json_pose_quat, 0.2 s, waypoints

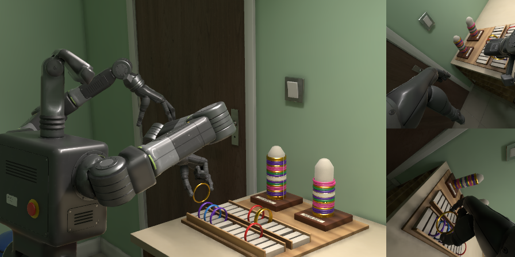R 501 -101 114, -9 -45 -89, 97 -24 2, 42, tips 15 8 124, 15 86 126, 6 45 63, -10 41 57, -21 40 52. L 565 156 294, 0 -1 -100, -73 68 0, 96, tips 15 12 123, 21 -106 124, 4 -106 125, -13 -107 122, -28 -104 102. Base. Camera -743 -1186 691, 73 65 -22, 66 -75 -3
{"right": {"position": [0.501, -0.101, 0.114], "rotation": [0.154, 0.767, 0.595, -0.181], "gripper": 0.042, "thumb": [0.015, 0.008, 0.124], "index": [0.015, 0.086, 0.126], "middle": [0.006, 0.045, 0.063], "ring": [-0.010, 0.041, 0.057], "little": [-0.021, 0.040, 0.052]}, "left": {"position": [0.565, 0.156, 0.294], "rotation": [0.001, 0.401, -0.916, 0.003], "gripper": 0.096, "thumb": [0.015, 0.012, 0.123], "index": [0.021, -0.106, 0.124], "middle": [0.004, -0.106, 0.125], "ring": [-0.013, -0.107, 0.122], "little": [-0.028, -0.104, 0.102]}, "base": [0.000, 0.000, 0.000]}

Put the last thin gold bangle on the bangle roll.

{"right": {"position": [0.540, -0.161, 0.184], "rotation": [0.074, 0.810, 0.579, -0.064], "gripper": 0.027, "thumb": [0.016, 0.021, 0.124], "index": [0.016, 0.074, 0.125], "ring": [-0.011, 0.042, 0.056], "little": [-0.021, 0.040, 0.051]}, "left": {"rotation": [0.001, 0.401, -0.916, 0.002]}}
